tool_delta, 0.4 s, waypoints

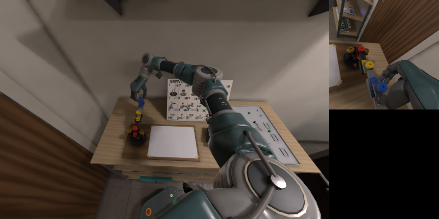R -147 477 489, 0 100 0, -77 0 -64, 30, tips 15 24 125, 24 69 125, 7 69 125, -10 40 66, -22 39 59. Base. Head -29 50. Camera 687, 0 77 64, 100 0 0

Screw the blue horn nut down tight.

R499500500500500500487t500506500i499491501m499491501r500500500l500500500 B500500500 E500500
